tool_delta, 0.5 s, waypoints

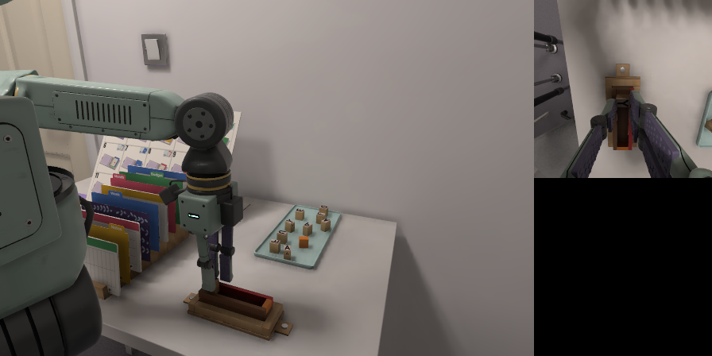R -84 323 460, 0 100 0, 39 0 92, 20. Base. Camera 387, 0 33 94, 100 0 0

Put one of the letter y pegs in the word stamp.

R500500501500500500507 B500500500
